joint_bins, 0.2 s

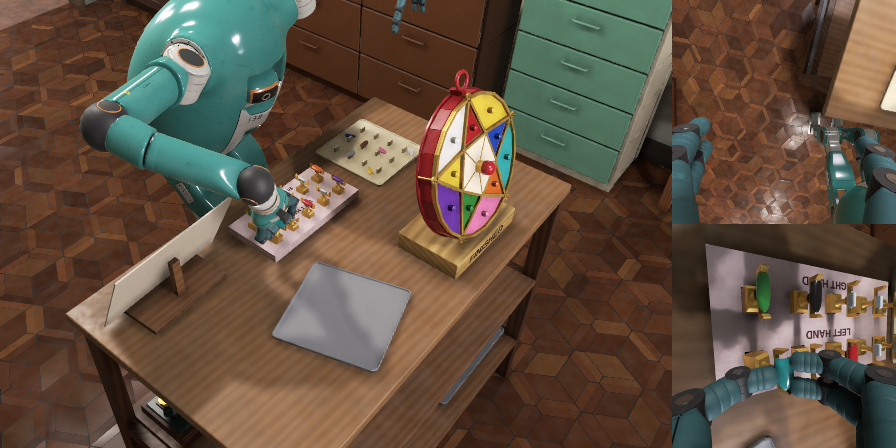R joints 93 106 -75 103 -47 75 107, 423 -358 58, -13 48 -87, 12 87 47, 8, tips 0 -13 129, 12 12 131, -12 12 131. L joints 114 115 -60 122 -62 103 -51, 362 379 211, 1 0 -100, 0 -100 0, 126, tips 0 75 145, 12 -74 147, -12 -74 147. Torso joints 364. Base. Camera 1063 -1256 1090, -35 64 -68, 87 50 2

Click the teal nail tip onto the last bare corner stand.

130 130 130 136 116 126 140 0 128 128 128 128 128 128 128 128 128 128 128 128 128 128 128 128 255 128 128 128 128 128 128 128 128 128 128 128 128 128
